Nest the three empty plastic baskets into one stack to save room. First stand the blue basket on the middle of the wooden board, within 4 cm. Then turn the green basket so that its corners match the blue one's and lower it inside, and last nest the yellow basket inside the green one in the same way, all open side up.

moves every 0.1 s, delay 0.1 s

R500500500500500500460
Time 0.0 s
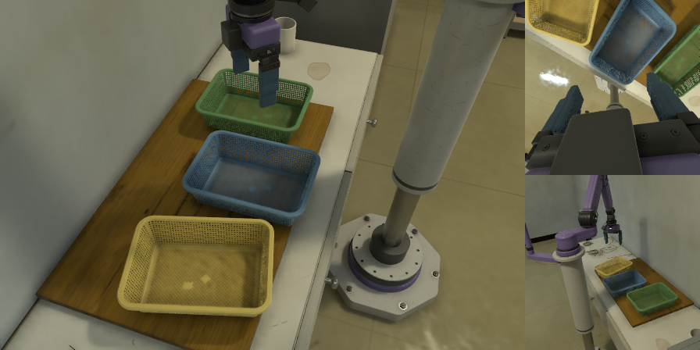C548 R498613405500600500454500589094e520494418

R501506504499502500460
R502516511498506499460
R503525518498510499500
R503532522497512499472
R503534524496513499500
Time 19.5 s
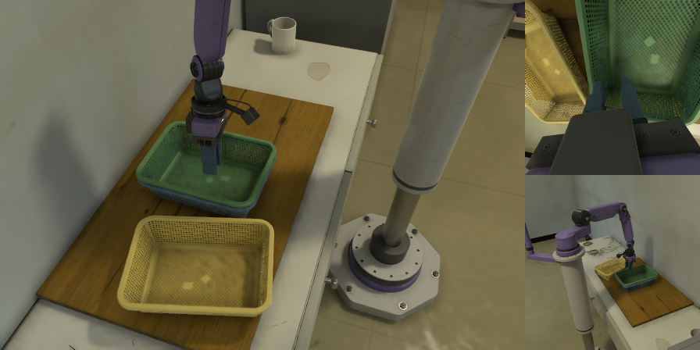C548 R474672404498597478511523597026e494551420

R495503454499494500500
R497502465500495500500
R498501476
R498501489499499500500
hold
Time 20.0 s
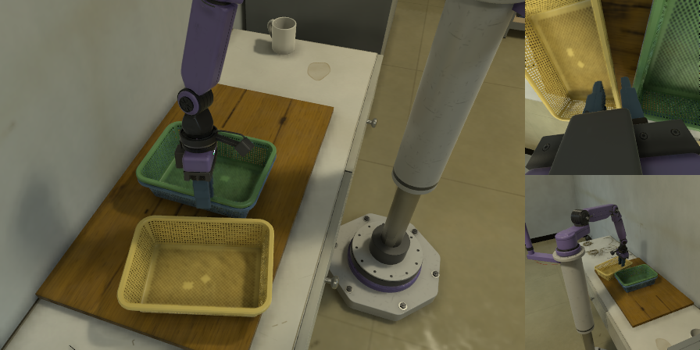C548 R472673388500597477503523597026e497555408

hold
hold
hold
R500511498
R500522495
R501526493
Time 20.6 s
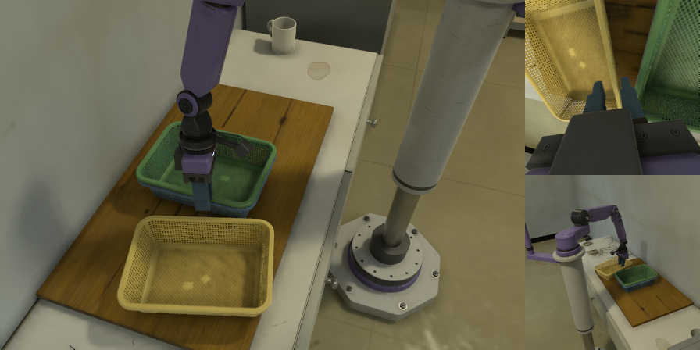C548 R472676387500597476503524597026e498560408

R500524494
R500520495
R499514497
R499507498
hold
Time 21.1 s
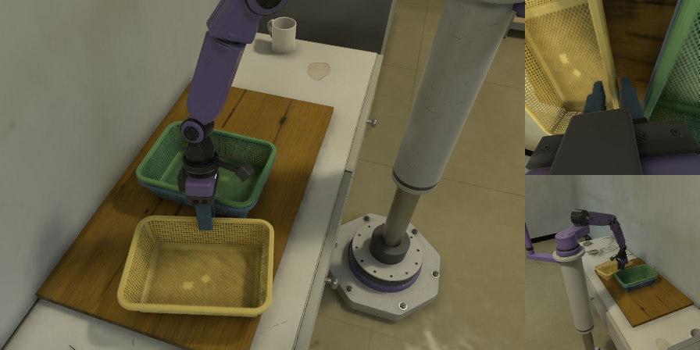C548 R472687384500597476503524597026e502572408

R500500500
hold
R500500501500500500494
hold
hold
R500500500500500500494
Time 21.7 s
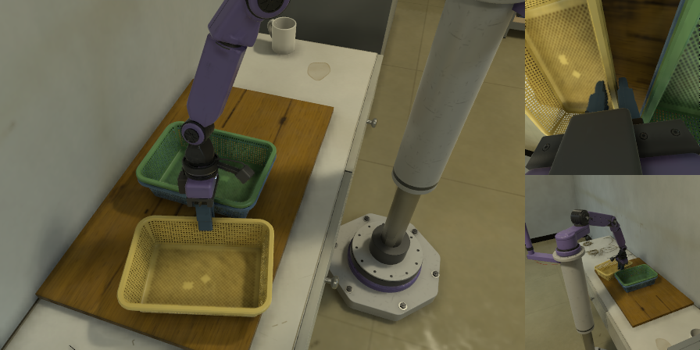C548 R472687384500597476503524597020e502572408

hold
R500500500500500500496
hold
R500500500500500500496
R500500500500500500504
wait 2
R500488500
R500475500
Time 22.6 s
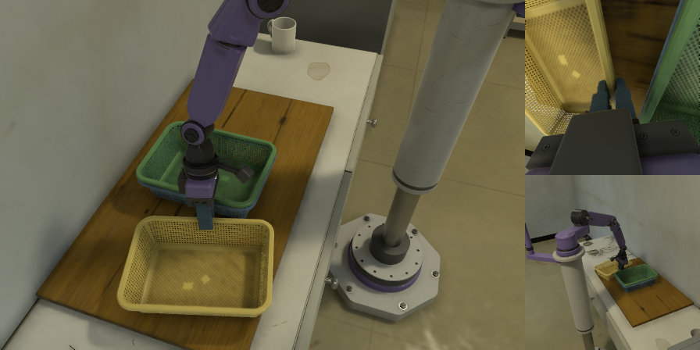C548 R472686385500597476503524597013e501569407

R499462501500501500500
R500455504
R501455514500502500500
R502461526500503500500
R503473537500504500500
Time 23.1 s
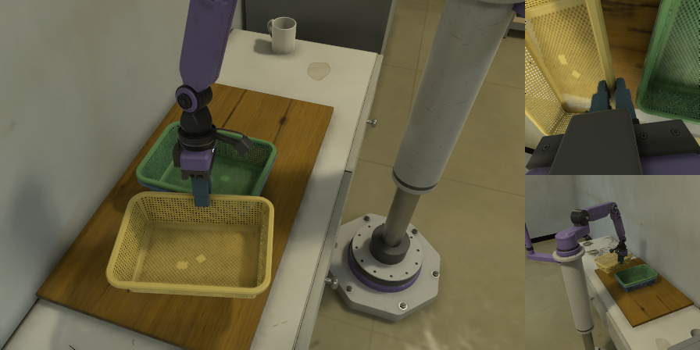C548 R472665389498597477505523597013e496544410

R504485544500505499500
R504494548500506499500
R504499549500506500500
R504501550500507500500
R504502549500506500500
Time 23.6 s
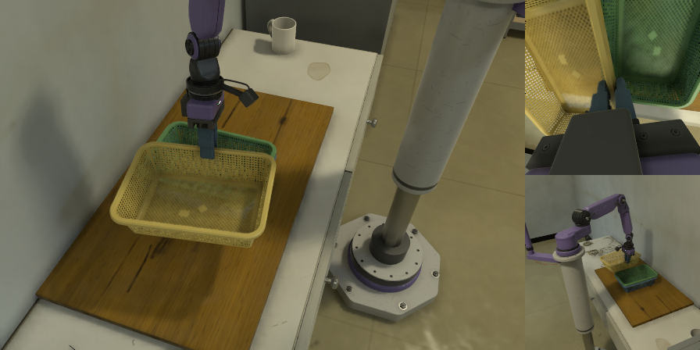C548 R474659414496597477516523596013e493538430

R503502549500506500500
R503502549500506500500
R503502545501506500500
R503502539501505500500
R503501529500504500500
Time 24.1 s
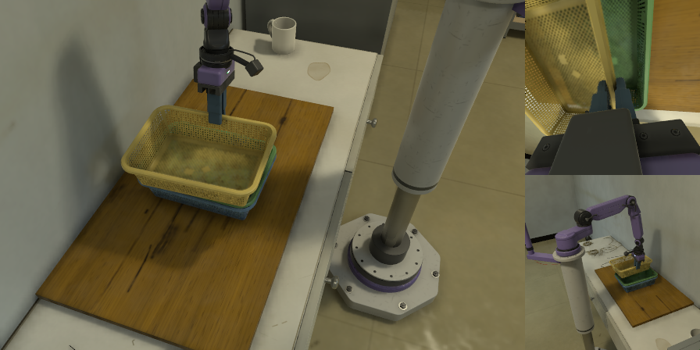C548 R476660440494597479527522594013e494539450

R501500520
R500500510500501500500
hold
hold
hold
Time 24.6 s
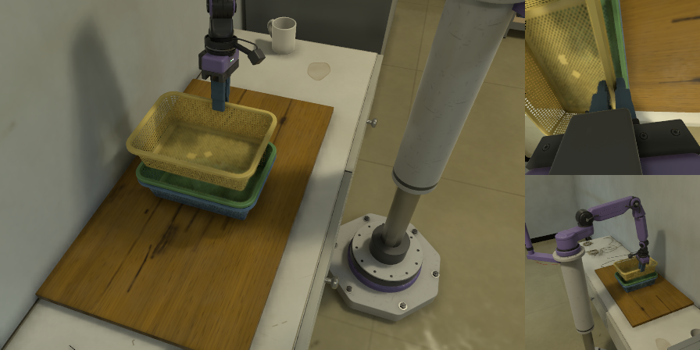C548 R476660447493598479530522593013e495539455

hold
R501511499
R502523499
R502529499
R501529500
R501524500
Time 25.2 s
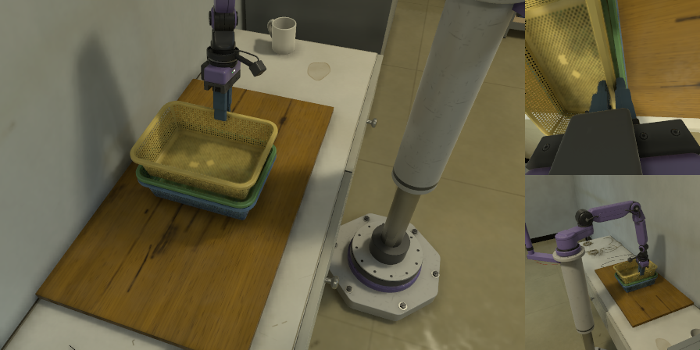C548 R477670447493598479529522593013e495550455

R501517500
R500512500
R500510500
R500506500
hold
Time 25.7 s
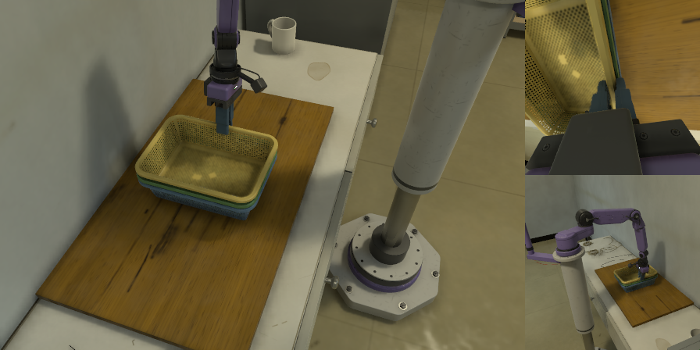C548 R477679447493597479530522593013e495557455

R500500500
hold
R500500500500500500523
hold
hold
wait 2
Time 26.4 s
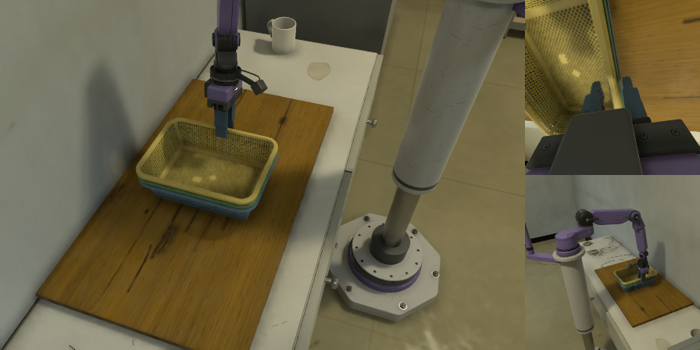C548 R477679447493598479530522593036e495557455

hold
R501488502
R502475505e496473507
R506463507
R511457507
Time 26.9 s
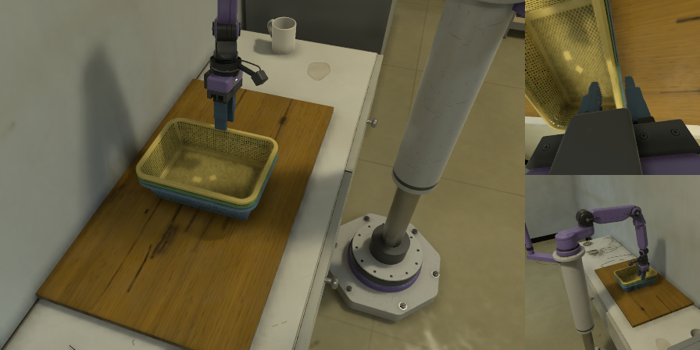C548 R478669449493597479530522593036e494547457

R516459503
R519466500
R517476498
R512484498
R506492499
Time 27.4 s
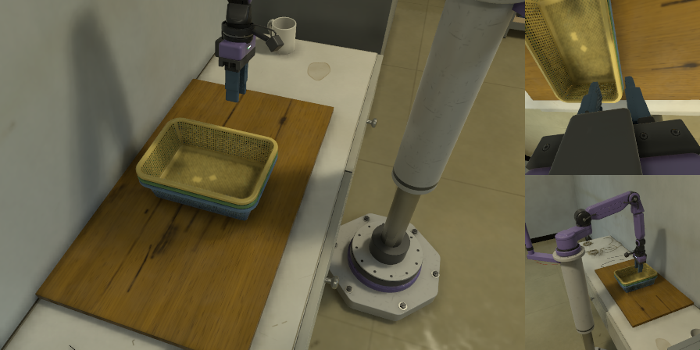C548 R486652449493597479530522593036e499530458

hold
R501500500
hold
hold
hold
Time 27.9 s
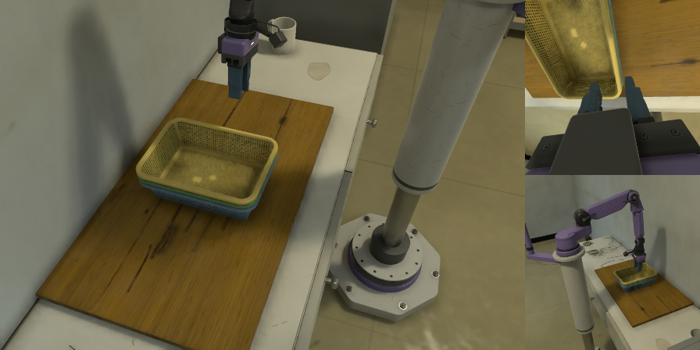C548 R487651449493597479530522593036e499529458

hold
hold
hold
hold
hold
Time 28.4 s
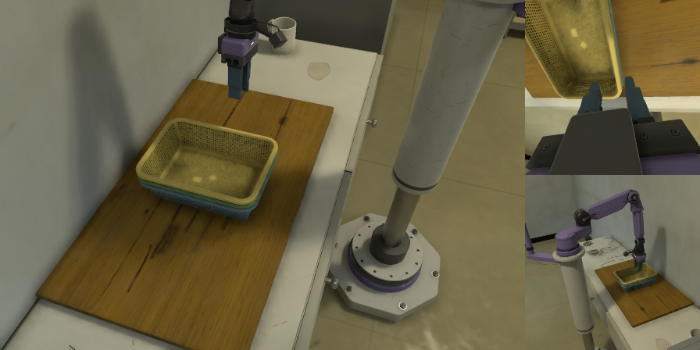C548 R487652449493597479530522593036e499529458

done
